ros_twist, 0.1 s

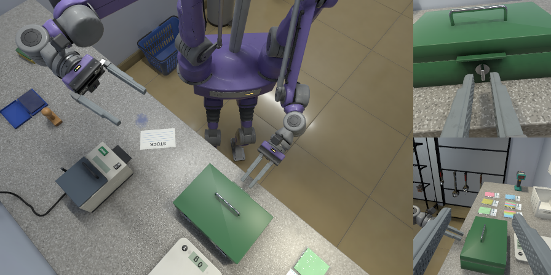R 391 -323 382, 56 81 -19, 82 -57 -4, 80. L 490 -22 46, 67 -67 -33, -71 -71 0, 20. Camera 704 -167 873, -41 2 -91, 5 100 0

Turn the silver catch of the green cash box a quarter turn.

right_twist: {linear: {x: 0.000, y: 0.000, z: 0.000}, angular: {x: 0.00, y: 0.00, z: 0.00}}
right_gripper: {position: 0.080}
left_twist: {linear: {x: 0.049, y: -0.046, z: -0.028}, angular: {x: 0.00, y: 0.00, z: 0.00}}
left_gripper: {position: 0.020}
